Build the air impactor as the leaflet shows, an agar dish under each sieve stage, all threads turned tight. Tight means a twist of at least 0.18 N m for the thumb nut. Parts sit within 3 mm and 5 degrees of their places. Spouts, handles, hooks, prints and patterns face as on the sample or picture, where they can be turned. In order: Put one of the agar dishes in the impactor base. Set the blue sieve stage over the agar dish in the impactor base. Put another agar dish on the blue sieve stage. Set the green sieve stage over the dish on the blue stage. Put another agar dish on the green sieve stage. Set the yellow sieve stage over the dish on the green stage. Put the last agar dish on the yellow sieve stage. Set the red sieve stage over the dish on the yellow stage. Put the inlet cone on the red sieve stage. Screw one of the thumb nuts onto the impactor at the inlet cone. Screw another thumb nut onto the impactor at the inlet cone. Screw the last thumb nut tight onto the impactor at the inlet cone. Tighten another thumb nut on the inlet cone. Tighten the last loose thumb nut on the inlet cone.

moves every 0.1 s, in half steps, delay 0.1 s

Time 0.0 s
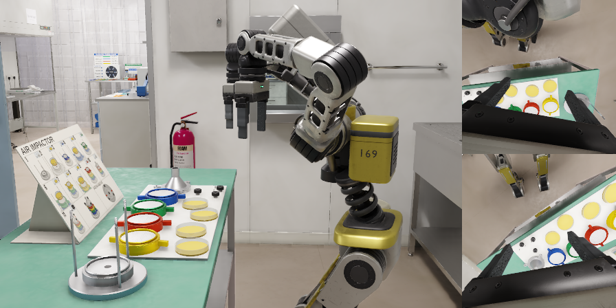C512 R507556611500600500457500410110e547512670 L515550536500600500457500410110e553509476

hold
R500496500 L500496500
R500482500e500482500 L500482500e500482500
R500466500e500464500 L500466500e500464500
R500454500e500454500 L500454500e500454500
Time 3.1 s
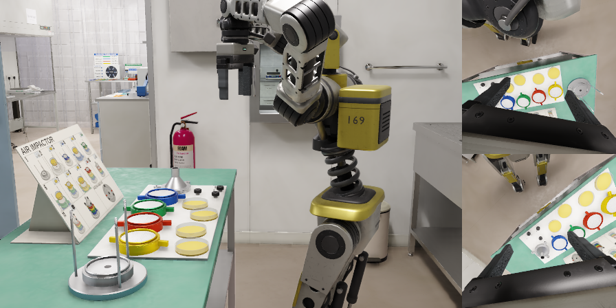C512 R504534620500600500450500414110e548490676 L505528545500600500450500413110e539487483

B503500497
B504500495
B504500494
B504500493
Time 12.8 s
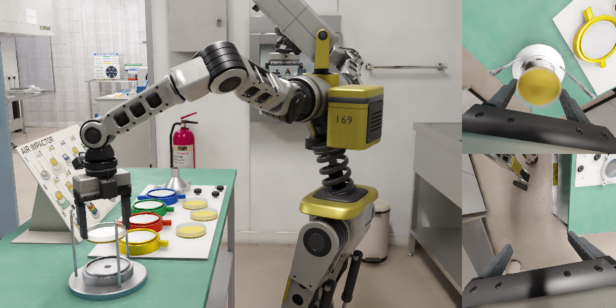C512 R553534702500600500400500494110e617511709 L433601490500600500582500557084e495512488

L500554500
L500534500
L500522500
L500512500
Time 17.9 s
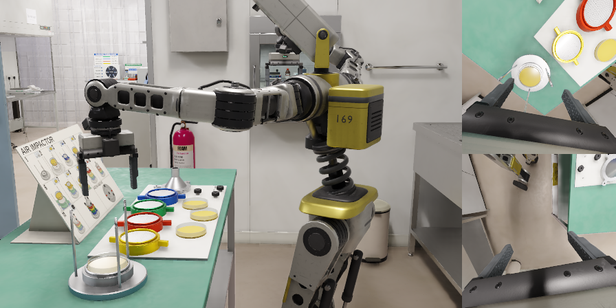C512 R553534702500600500400500494110e617511710 L434575507500600500592500539097e501527482

L510504604501534498500
L510508604501534498500
L510514604500534500500
L511520603500534500503
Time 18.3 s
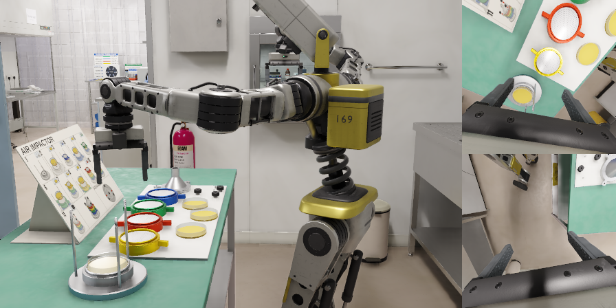C512 R553534702500600500400500494110e617511710 L436576527500600500598500518097e494529486

L509526601503534500500
L508528600503532500500
L511530600500532500500
L511530600500534500503
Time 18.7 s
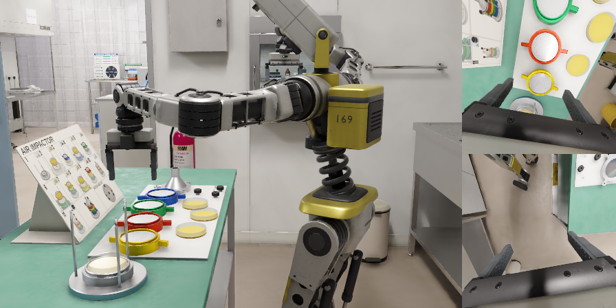C512 R553534702500600500400500494110e617511710 L438581549500600500600500493100e484533494

L511530600500534500500
L509530599500534500500
L509532599500534500500e457518571
L509532599502534501503
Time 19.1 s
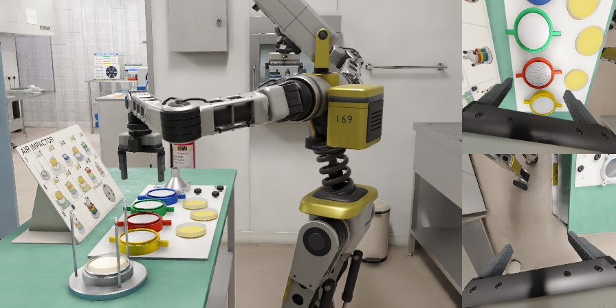C512 R553534702500600500400500494110e617511710 L440588571500600500595499468103e473538507

L509530601503534500500
L511530600501532498500
L511530600500532500500
L509530599502534501503
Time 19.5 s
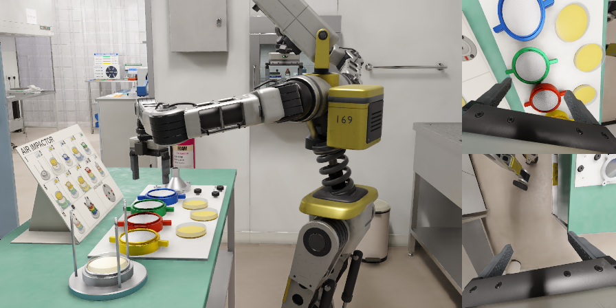C512 R553534702500600500400500494110e617511709 L442594593501600500584499445106e465542525

L511530600502534501500
L509530599502532501500
L510530591500530500500
L507528579500526500500
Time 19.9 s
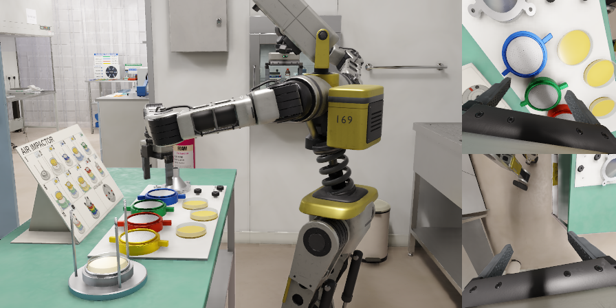C512 R553534702500600500400500494110e617511709 L444602617501600500565499424109e462547549

L505526556502518501500
L502522535502510501500
L502514517
hold
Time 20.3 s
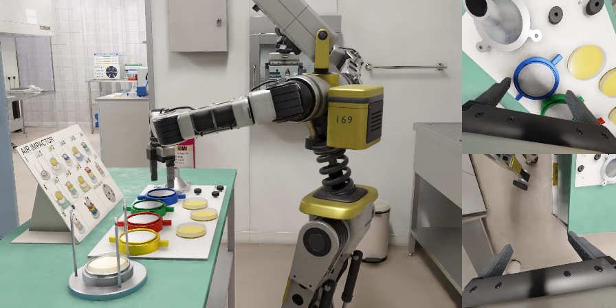C512 R553534702500600500400500494110e617511709 L445607628500600500556500417109e463549558

hold
hold
hold
hold
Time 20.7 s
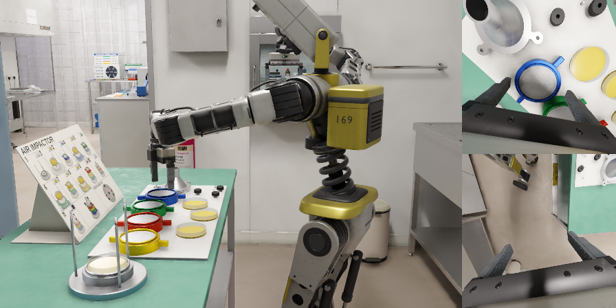C512 R553534702500600500400500494110e617511709 L445607628500600500556500417109e463549558

hold
L496516499
L493532496
L493538496
L496530499
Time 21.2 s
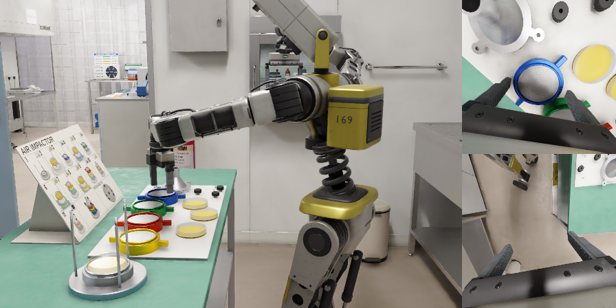C512 R553534702500600500400500494110e617511709 L444613628500600500556500417109e463551558

L500518500
hold
hold
L500500500500502500478
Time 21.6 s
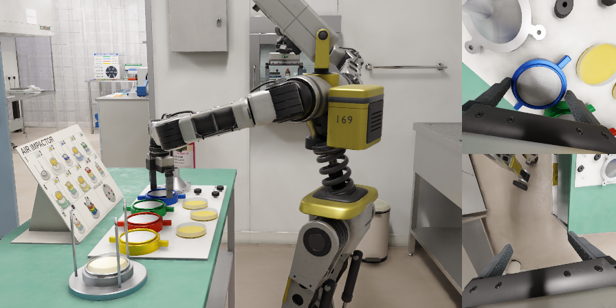C512 R553534702500600500400500494110e617511709 L444615628500600500556500417109e464552559

hold
hold
hold
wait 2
L500476500
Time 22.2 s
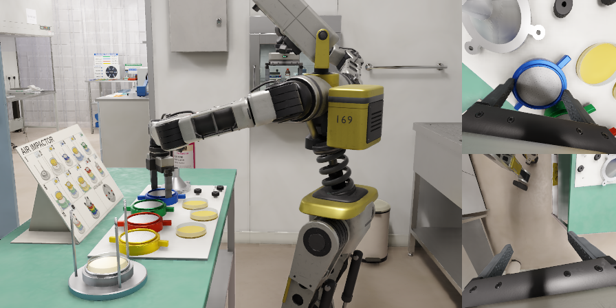C512 R553534702500600500400500494110e617511709 L444615628500600500555500417095e464552559

L500448497500498500500
L497420485500494500500
L497412463498488499500
L492426434500478500500
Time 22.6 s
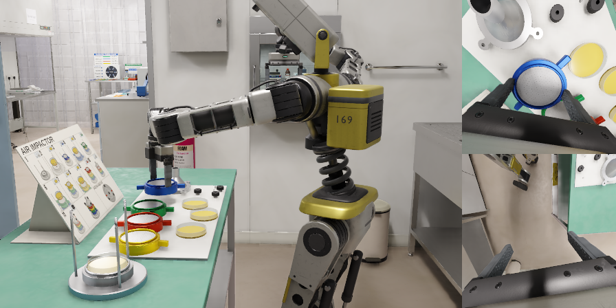C512 R553534702500600500400500494110e617511709 L443600624500600500559500419095e462546554

L491452407500468500500
L490464393500464500500
L491464391498466499500
L492464394498466499500
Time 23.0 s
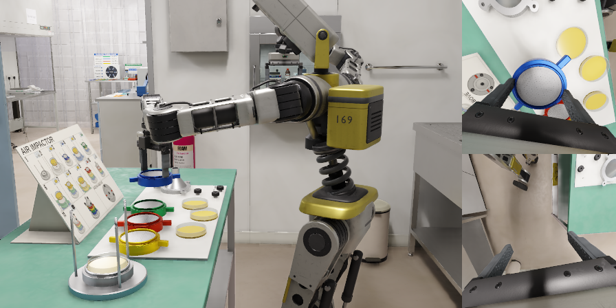C512 R553534702500600500400500494110e617511709 L442591602500600500577500436095e462542533

L492464394500464500500
L489466395500464500500
L490466393498466499500
L490464393498466499500
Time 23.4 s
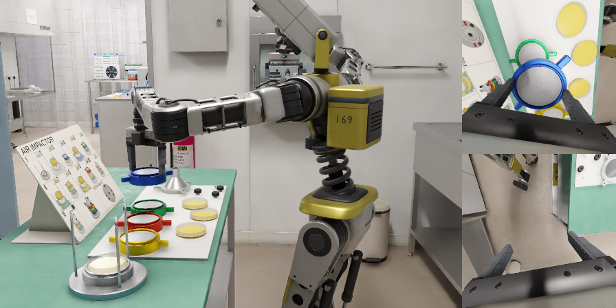C512 R553534702500600500400500494110e617511710 L440584582500600500590500456095e467539518

L490464393500464500500
L490464393500464500500
L490464393500466500500
L490464396500466500500
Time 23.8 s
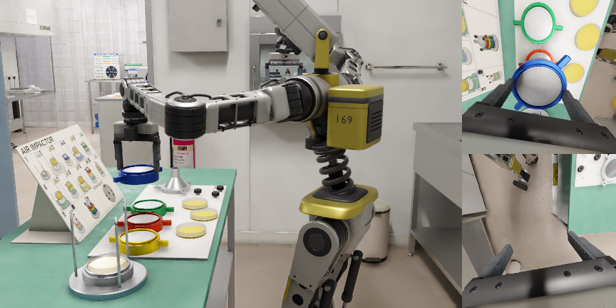C512 R553534702500600500400500494110e617511709 L438577559500600500598500481095e477534501

L490466396500464500500
L490472393498464499500
L490478390498464499500
L490486390500464500500
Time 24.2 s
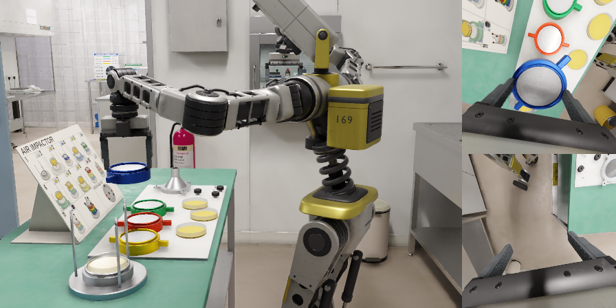C512 R553534702500600500400500494110e617511709 L436570536501600501600499508095e488531490

L491492389499466502500
L490496387497466500500e540494474
L490500387498464499500e535500480
L490500390500464500500
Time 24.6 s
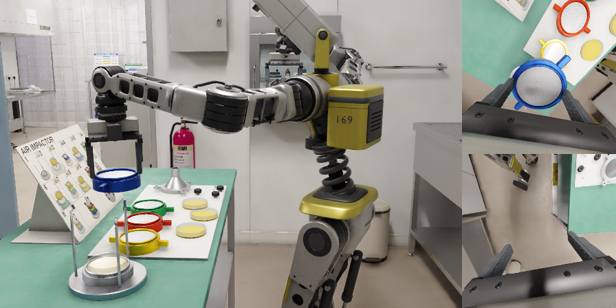C512 R553534702500600500400500494110e617511709 L434569511501600500594499534095e498528483

L492502397499468502500
L494506420499476502500
L495512446498484499500
L498508475498492499500
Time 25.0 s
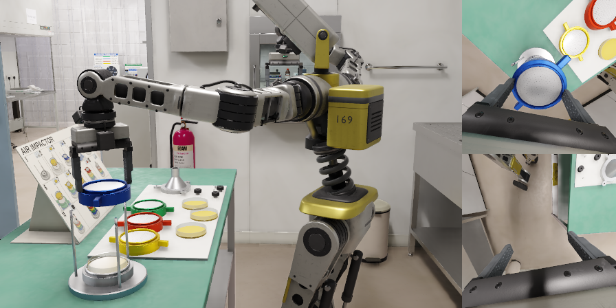C512 R553534702500600500400500494110e617511709 L433570491500600501585499553095e503527481

L498502493
hold
hold
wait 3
L502520501
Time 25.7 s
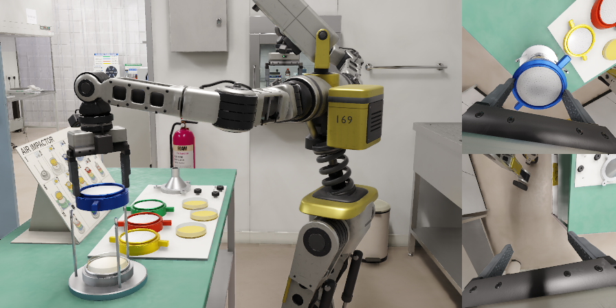C512 R553534702500600500400500494110e617511709 L433571489501600500584499555095e503527481

L502546501
L500574500
L500590500
L501596498
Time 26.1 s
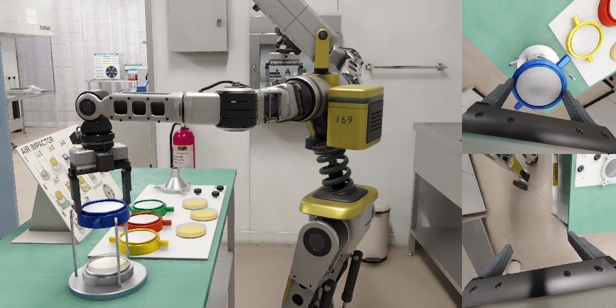C512 R553534702500600500400500494110e617511709 L433583490501600500584499555095e504527481

L501592498
L500572500e492510504
L500550500
L500532500
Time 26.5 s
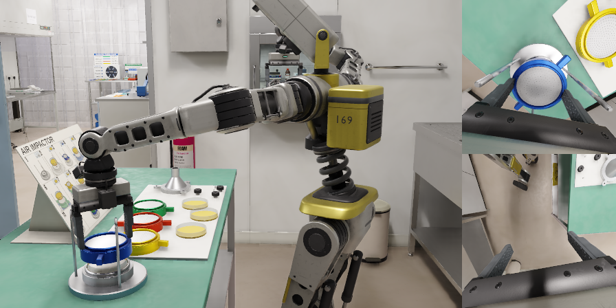C512 R553534702500600500400500494110e617511709 L433602490501600500584499555095e501529482

L501522498
L500518500
L499518502
hold
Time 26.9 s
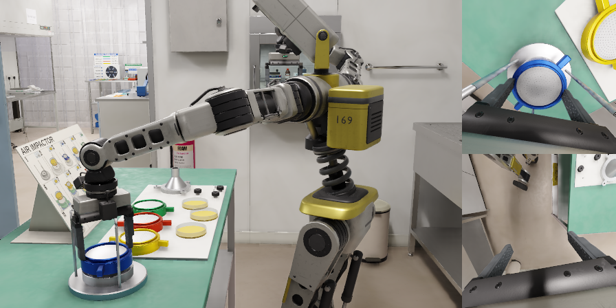C512 R553534702500600500400500494110e617511709 L433607489501600500584499555095e501529482

L501502498
hold
hold
L500500500500500500513
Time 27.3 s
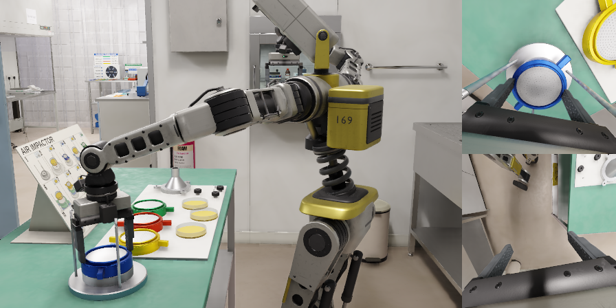C512 R553534702500600500400500494110e617511709 L433608489501600500584499555095e500529482

hold
hold
hold
L500496500
L502476501
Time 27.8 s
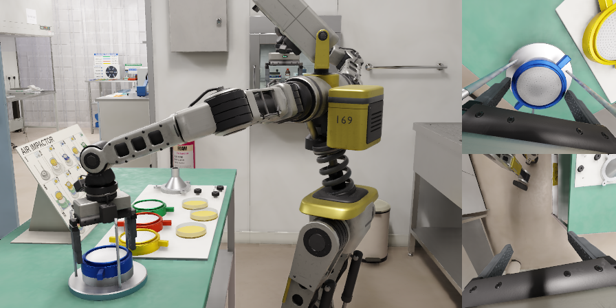C512 R553534702500600500400500494110e617511709 L433608489501600500584499555108e500529482

L500452500
L499424502
L499404502
L500396500
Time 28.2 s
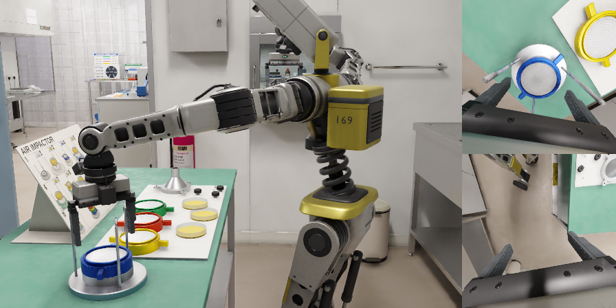C512 R553534702500600500400500494110e617511709 L433595489500600500584500555108e502528481

L503398505e505502497
L518420528e509504495
L534446557500498500500
L548474576
